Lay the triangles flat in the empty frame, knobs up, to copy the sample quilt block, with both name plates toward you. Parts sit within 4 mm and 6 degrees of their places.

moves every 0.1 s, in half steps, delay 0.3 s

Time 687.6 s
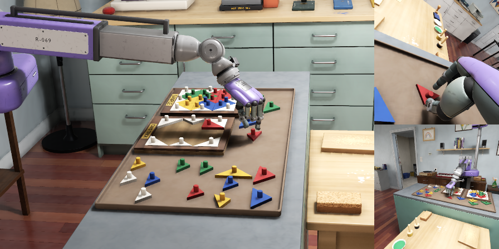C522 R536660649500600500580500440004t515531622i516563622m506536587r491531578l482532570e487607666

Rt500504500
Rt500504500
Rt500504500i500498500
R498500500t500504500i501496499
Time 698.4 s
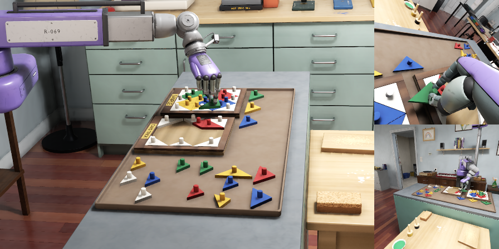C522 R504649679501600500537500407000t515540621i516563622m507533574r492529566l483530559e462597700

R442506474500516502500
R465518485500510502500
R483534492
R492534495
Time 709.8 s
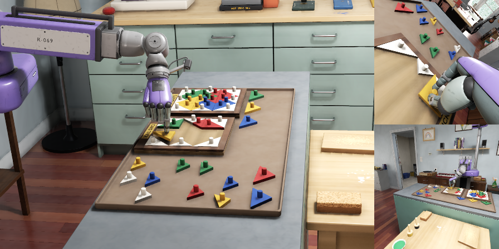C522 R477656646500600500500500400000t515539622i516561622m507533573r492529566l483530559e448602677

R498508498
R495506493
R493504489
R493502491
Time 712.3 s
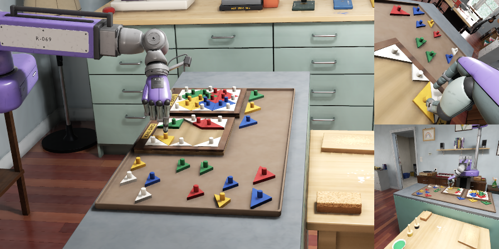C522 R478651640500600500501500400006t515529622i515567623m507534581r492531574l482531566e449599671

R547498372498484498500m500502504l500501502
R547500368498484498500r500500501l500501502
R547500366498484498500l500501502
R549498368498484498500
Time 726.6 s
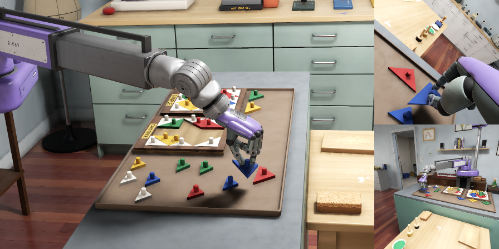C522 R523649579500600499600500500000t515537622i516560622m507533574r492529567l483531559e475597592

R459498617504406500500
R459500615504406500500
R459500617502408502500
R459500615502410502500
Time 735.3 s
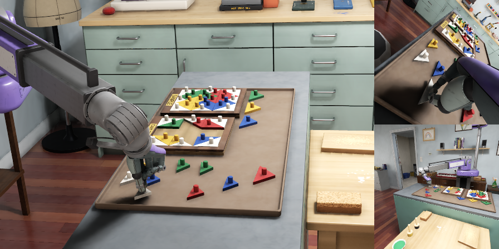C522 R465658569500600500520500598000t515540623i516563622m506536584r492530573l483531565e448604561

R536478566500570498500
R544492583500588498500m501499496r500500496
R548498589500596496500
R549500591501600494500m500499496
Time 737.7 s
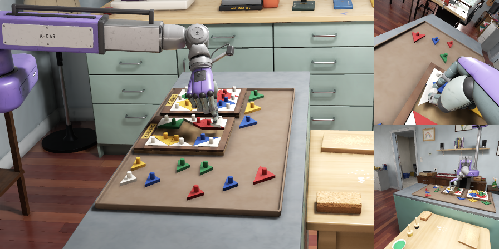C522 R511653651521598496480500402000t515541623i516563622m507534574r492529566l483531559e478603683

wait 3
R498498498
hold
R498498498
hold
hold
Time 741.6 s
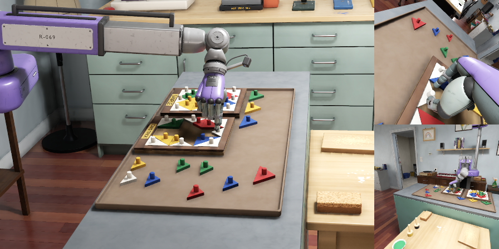C522 R513654651500600500476500403008t515530622i515570623m507535579r492530572l483530563e490602680

R537494578500432500500i500497500l500501502
R541498592500420500500r500500502l500501502
R543498599502412500500m500500501r500500502l500501502
R544498603502408498500l500501502
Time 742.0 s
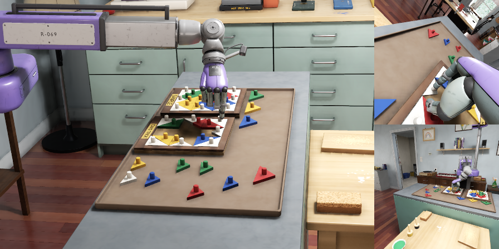C522 R518651663500600499511500401008t515529622i515567623m506536586r491531576l482531567e486599690

R546498605502408498500l500501502
R544500601502410498500l500500502
R544498601502410498500
R546498603502408498500
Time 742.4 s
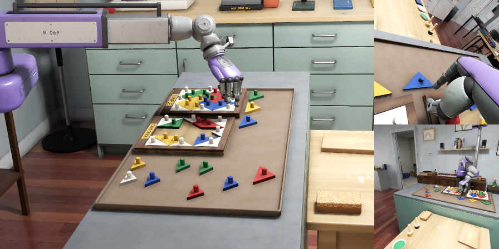C522 R527651685499600499569500427008t515529622i515566623m506536586r491531578l482532569e481599700

R546498603502408498500
R546498603502408498500
R544500601504412498500
R541506590504420498500
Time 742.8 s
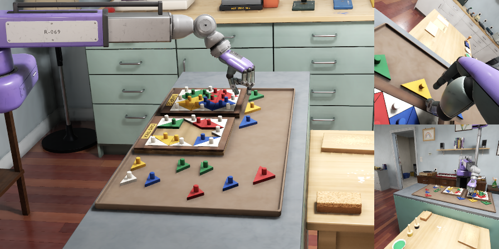C522 R537651707499600498599501485008t515529622i515566623m506536587r491531579l482532570e484599705

R535514576504432498500
R523522550504452500500
R515524532502468500500
R507516515
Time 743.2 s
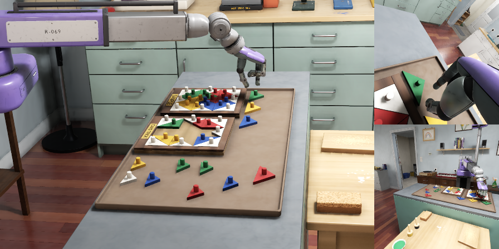C522 R545653726500600499591501541008t515529622i515566623m506536587r491531579l482532570e496600708

hold
hold
hold
R494512497502500500500t500502500i500498500
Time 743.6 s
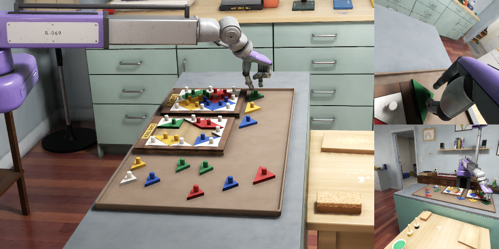C522 R547657731500600499584501554008t515529622i515566623m506536587r491531579l482532570e501604709

R492522495t500505500i501495499
R494520495t500505500
R498512498t500505500
Rt500505500i500502501
Rt500504500i499504501
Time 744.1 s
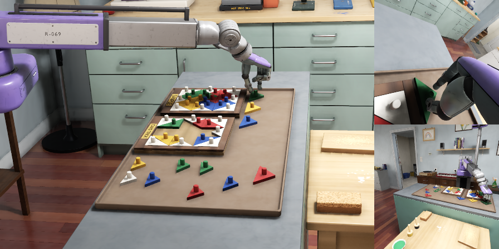C522 R547660730500600500584500554003t515532622i516563622m506536587r491531579l482532570e500607709

Rt500504500i499502501
R498498498t500505500i500498500
R498500498t500505500i501496499
Rt500505499i501495499
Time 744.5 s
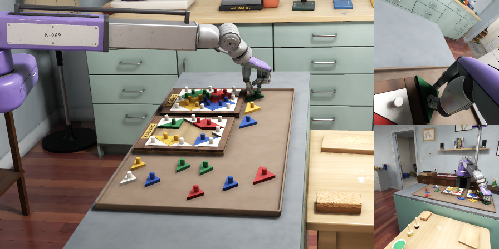C522 R547661730500600500584500554000t515537622i516564623m506536587r491531579l482532570e500608709

Rt500504498i500497499r500500499
Rt501508496i501493499m500499496r500499496l501500497
Rm500498496l502499496
Rm500498496r500499496
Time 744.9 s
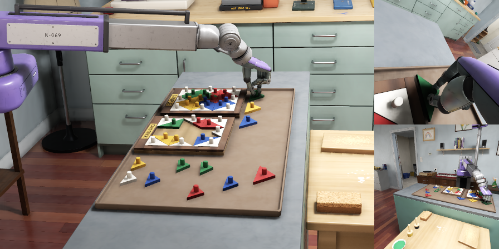C522 R547662730500600500584500554000t515539623i516563622m506536587r491531579l482532570e501608709

Rm500498496r500499496l501499496
R496486500m501498496r500499496l501499496
R496472498m501498496r500499496l501499496
R495458493500504498500m500499496r500499496l501500497
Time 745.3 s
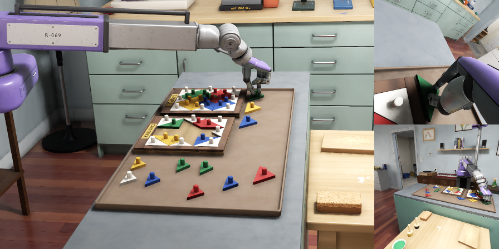C522 R547662730500600500584500554000t516539622i516562622m506535583r492530575l483531566e501608709

R489448487500512498500m500499496r500499496
R475450471500528500500m500499496r500499496l500501498
R458460456500546500500m500499496r500500496
R440478434500568500500m500499496l500500499
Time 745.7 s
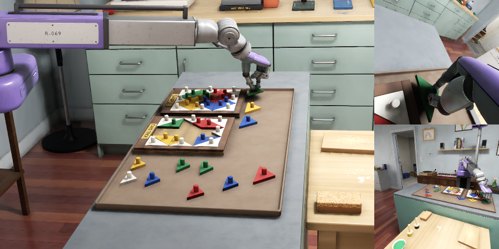C522 R546654729501600500586500550000t516539622i516562622m506534579r492529570l484530561e498602709

R426492418500586500500
R418498412500596502500m500500497r500500497
R418498410498596502500
R418500410498596500500
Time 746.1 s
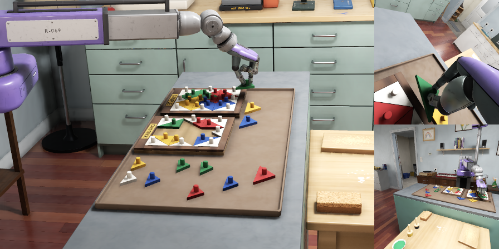C522 R535649716500600501600500506000t516539622i516562622m507533575r492529567l483531559e482597707

R418500410498596500500
R418500410498598502500
R418498410498598504500
R420498410498596504500
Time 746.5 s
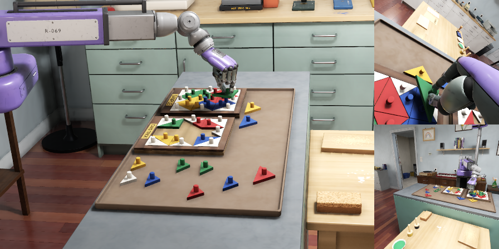C522 R518649697501600502580500441000t516539622i516562622m507533573r492529566l483531559e468597706

R422500412498594502500
R430500419498586502500
R440500434498572504500
R455504449498554504500
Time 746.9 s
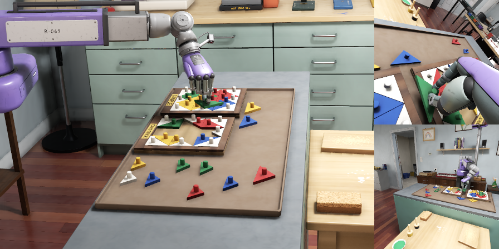C522 R502649678501600501523501403000t516539622i516562622m507533573r492529566l483531559e466597701

R469512467500536504500
R482528480500520502500
R491538491500510502500
R496528496
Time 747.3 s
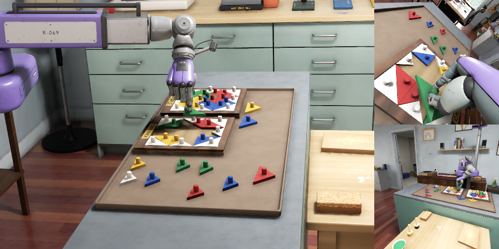C522 R492650667501600500482500402000t516539622i516562622m507533573r492529566l483531559e468598694

hold
hold
hold
R498498500500504500500
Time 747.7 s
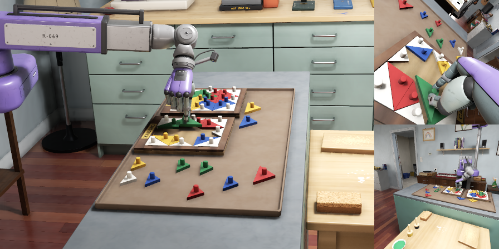C522 R491656666500600500478500403000t516539622i516562622m507533573r492529566l483531559e468603693

R498500502500508500500
R498504502
R498508500500502500500
R498508498
R500508500
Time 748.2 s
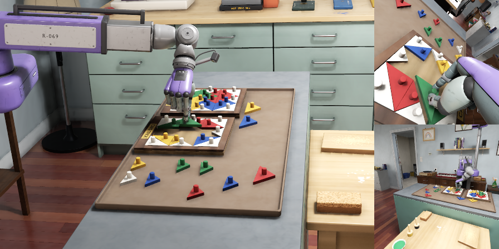C522 R491656667500600500474500403000t516539622i516562622m507533573r492529566l483531559e469603693

R499506506
R497502512
R497502510
hold
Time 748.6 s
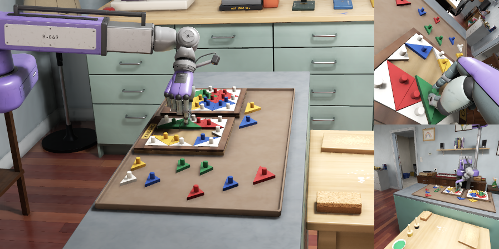C522 R491658667500600500474500403000t516539622i516562622m507533573r492529566l483531559e470605694

hold
hold
Rt501504499i500497500r500500499
R498496498t500501500i500501500r500499500l501500500
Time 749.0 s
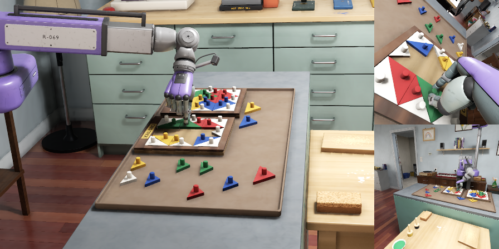C522 R491658668500600500474500403000t515539622i516562622m507533573r492529566l483531559e469605695

Rt500499500r499500500l500500499
R498500500i500501500r500500499l499500500
R498500500t500499499i500501500r500501500l500500501
Rt500499499l500500501
R500494498t500495500i499505501m500500501
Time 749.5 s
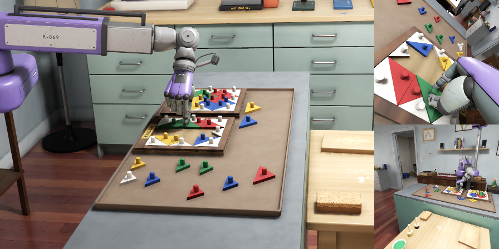C522 R491658668500600500474500403000t515538622i516563622m507533573r492528567l483531558e469605695

R498490498t500492500m500501507r500500503l500500502
R498476498i499503500m500502506r499502505l500501509
R498464496500498500500t500496500i499500500m500502506r499501506
R504466480i500499500m500502505r500501503l500501503
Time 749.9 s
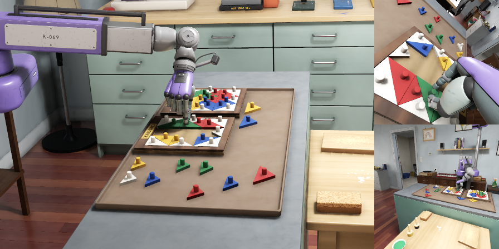C522 R491657668500600500474500403002t515533622i516567623m507533575r492529568l482530559e469604695

R510474459500496498500i500499500m500501503r500501503l500500504
R519488431500494498500m500501503r500501503l500501504
R523496408500494500500m500501505
R529498392500494500500r500500502
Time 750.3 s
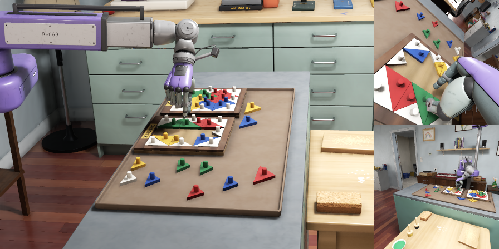C522 R492651664500600500476500403007t515529622i515567623m507535582r492530574l482531566e470599691

R530498382500492500500l500501502
R530498380498490500500r500500501
R530498382498490498500
R532498381498492498500
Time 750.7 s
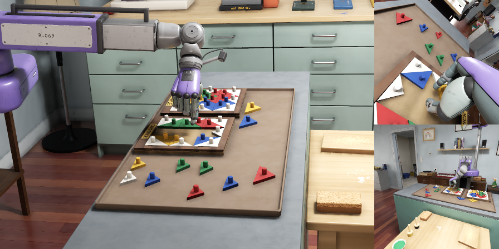C522 R498651643500600501481501402007t515529622i515566623m507536586r492531578l482532569e475598673

R530500380498492498500
R530500380498492500500
R530498380498492500500
R532498381498490498500
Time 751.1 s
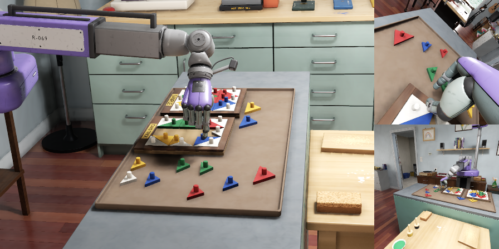C522 R505651618500600501487501401007t515529622i515566623m507536587r492531578l482532570e481599652

R531500382498490498500
R528508394498492498500
R522516414500494498500
R514524439
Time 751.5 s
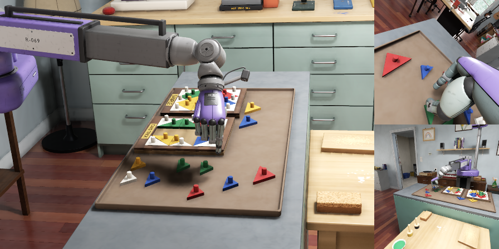C522 R512651592500600500494500400007t515529622i515566623m507536587r492531578l482532570e487599630

R508524463498498500500
R504516482
hold
hold
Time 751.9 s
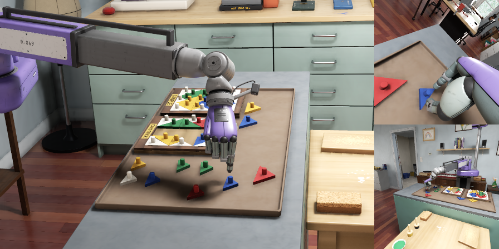C522 R516655579500600501497501400007t515529622i515566623m507536587r492531578l482532570e491603617

hold
hold
R500498502
hold
hold
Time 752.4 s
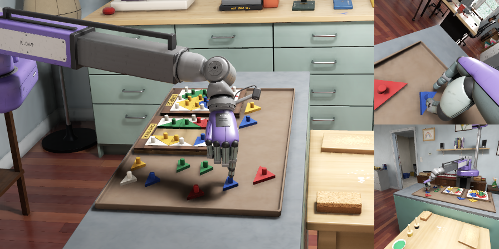C522 R517656578500600500497500400007t515529622i515566623m507536587r492531578l482532570e491604617

R498498502
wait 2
R496512500t500501500i500498500
R492524499t500504500i501495499
R494522499i501495499
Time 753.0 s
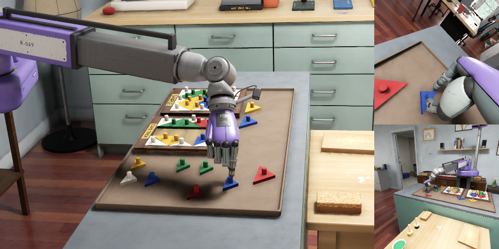C522 R517656578500600500497500400007t515529622i515566623m507536587r492531578l482532570e491604617

R498512502t500504500
R498504502t500504500i500502500
Rt500504500i499504501
R498498500
